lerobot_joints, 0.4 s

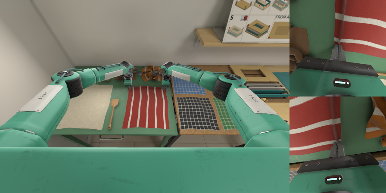R joints 67 19 -93 55 77 -69 -50, 708 -154 794, 0 0 -100, 100 -1 0, 3. L joints 69 14 -97 51 81 -68 -50, 714 122 794, 0 0 -100, -100 0 0, 3. Torso joints 726. Base. Head 0 55. Camera 127 0 1506, 57 0 -82, 0 -100 0
{"right_j1.pos": 67.3, "right_j2.pos": 18.6, "right_j3.pos": -92.9, "right_j4.pos": 55.2, "right_j5.pos": 77.3, "right_j6.pos": -69.5, "right_j7.pos": -49.8, "right_grip.pos": 2, "left_j1.pos": 69.3, "left_j2.pos": 14.0, "left_j3.pos": -97.4, "left_j4.pos": 51.2, "left_j5.pos": 81.4, "left_j6.pos": -67.8, "left_j7.pos": -50.1, "left_grip.pos": 3, "t1.pos": 726.3, "forward.pos": 0.0, "left.pos": 0.0, "turn_left.pos": 0.0, "pan.pos": 0.0, "tilt.pos": 55.1}

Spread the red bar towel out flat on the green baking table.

{"right_j1.pos": 68.0, "right_j2.pos": 21.4, "right_j3.pos": -93.2, "right_j4.pos": 61.5, "right_j5.pos": 75.3, "right_j6.pos": -69.1, "right_j7.pos": -45.8, "right_grip.pos": 0, "left_j1.pos": 70.4, "left_j2.pos": 17.2, "left_j3.pos": -97.9, "left_j4.pos": 58.4, "left_j5.pos": 79.1, "left_j6.pos": -67.2, "left_j7.pos": -45.4, "left_grip.pos": 3, "t1.pos": 726.1, "forward.pos": 0.1, "left.pos": -0.1, "turn_left.pos": 0.0, "pan.pos": 0.0, "tilt.pos": 55.1}
